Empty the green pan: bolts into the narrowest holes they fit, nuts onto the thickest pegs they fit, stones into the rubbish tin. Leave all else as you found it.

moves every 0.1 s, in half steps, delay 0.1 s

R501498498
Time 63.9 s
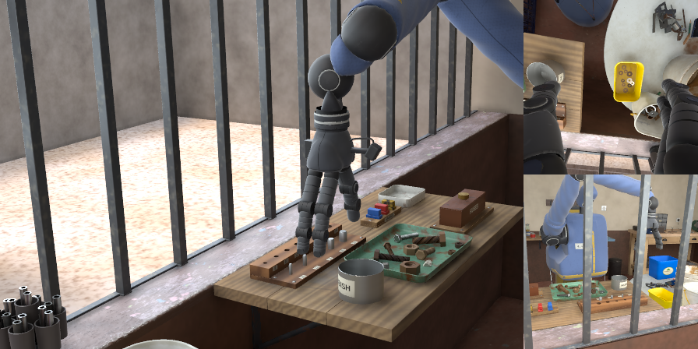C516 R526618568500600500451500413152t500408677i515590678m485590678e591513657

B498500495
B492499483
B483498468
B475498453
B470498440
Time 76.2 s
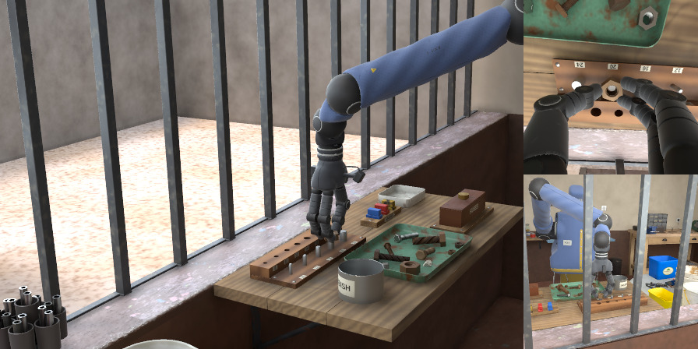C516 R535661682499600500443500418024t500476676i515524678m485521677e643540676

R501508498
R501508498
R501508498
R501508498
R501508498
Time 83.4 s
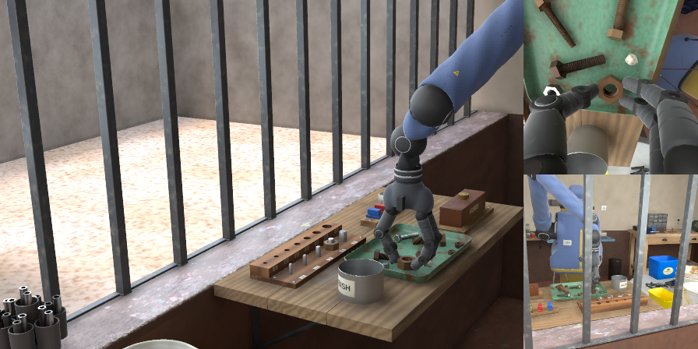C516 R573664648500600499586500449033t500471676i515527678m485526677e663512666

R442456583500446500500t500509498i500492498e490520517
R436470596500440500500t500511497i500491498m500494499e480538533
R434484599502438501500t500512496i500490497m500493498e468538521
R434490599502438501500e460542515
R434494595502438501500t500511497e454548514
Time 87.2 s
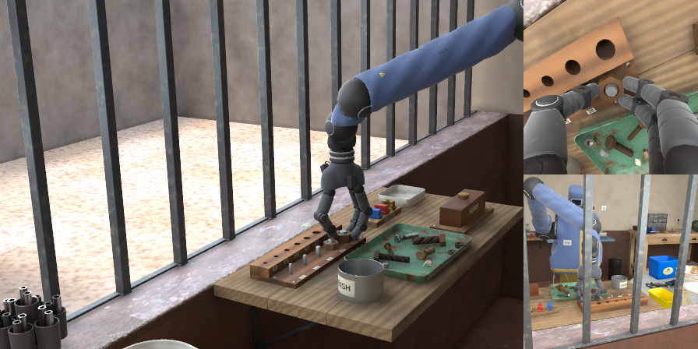C516 R543666693500600500590500543032t500471676i515528678m485524678e649539682

Rt500498500i500504500m500504500
Rt500498500
Rt500499500i500501500
Rm500503500
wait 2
R505478489501494498500
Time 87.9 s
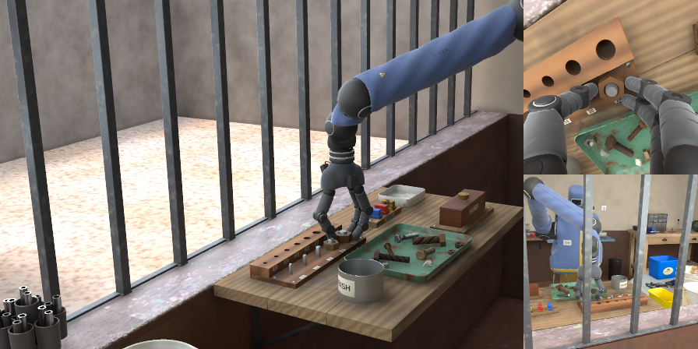C516 R543666693500600500590500543040t500468676i515532679m485529678e649539682

R512458475502484496500
R523448447505466494500
R534456421506450492500t500496500i500503499m500504500
R541472407510440489500t500487500i500512499m500513500e499456451
R541490407510438489500t500483500i500516500m500517500e494468455
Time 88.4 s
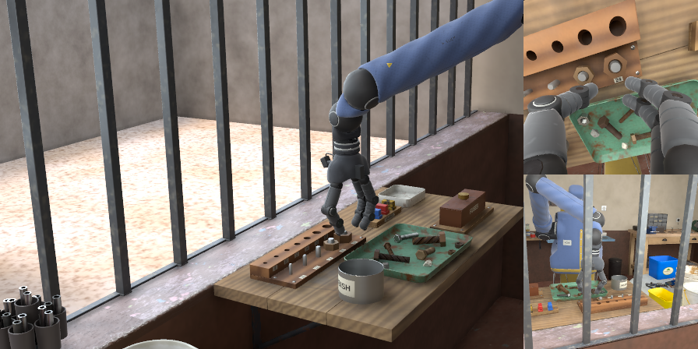C516 R547658684503600503578495562041t500468676i515532678m485531678e650529674

R533504425509450491500t500487500m500513500
R524504449505466494500
R513502473502482496500
R505500489
hold
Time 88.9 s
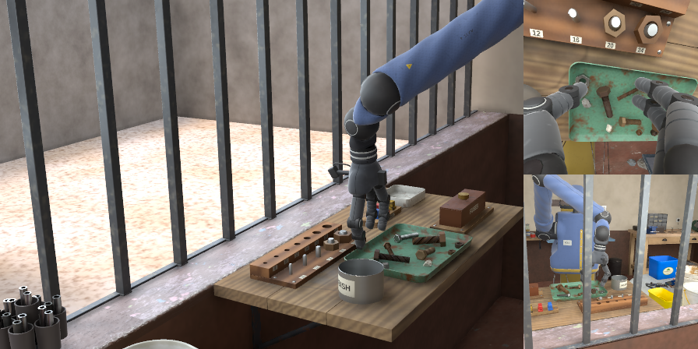C516 R555657668507599512549486586073t500451677i515547678m485547678e651521665

hold
R499514497
R500530496
R501536498
R501528498
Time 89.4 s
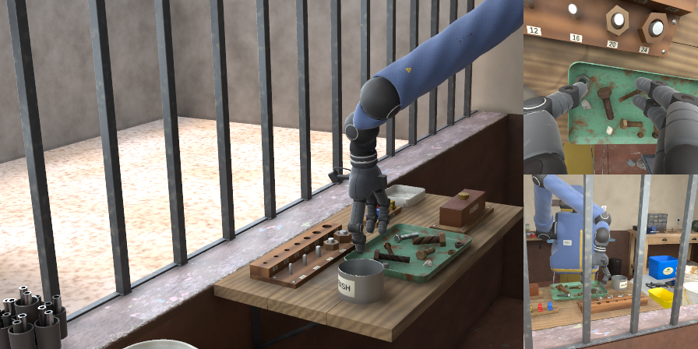C516 R555659668507599512549486586074t500451677i515547678m485547678e649523666

R501516498
hold
hold
hold
R501500498
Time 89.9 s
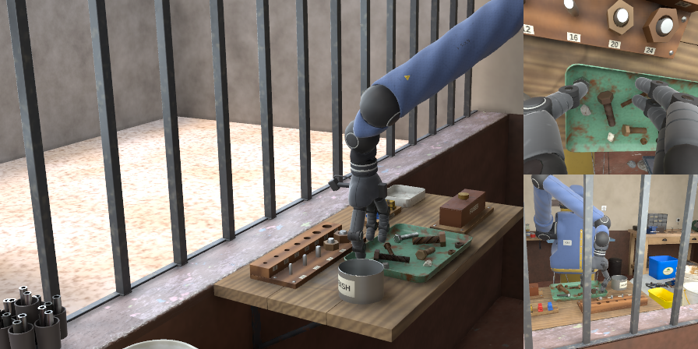C516 R555664668506599511549487586073t500451676i515547678m485547678e648525667

hold
R506500505
R509498513
R513498519t500500501
R513498519
R511498518
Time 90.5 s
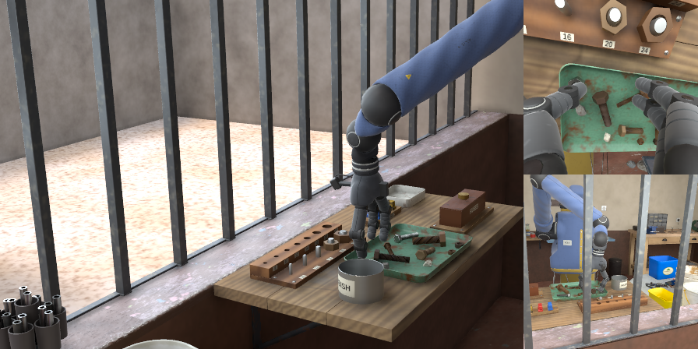C516 R556664670506599511549487586074t500450676i515547678m485547678e650525669

R511498518t500502500
R511498518
R512496517
hold
hold
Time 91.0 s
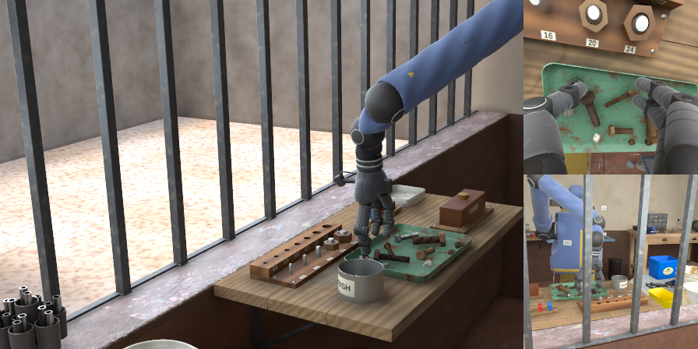C516 R559664675507599511549487586074t500451677i515547678m485547678e653524671

R499498497
hold
R499496497500502500500
R502486496500508500500
R502476496500520500500
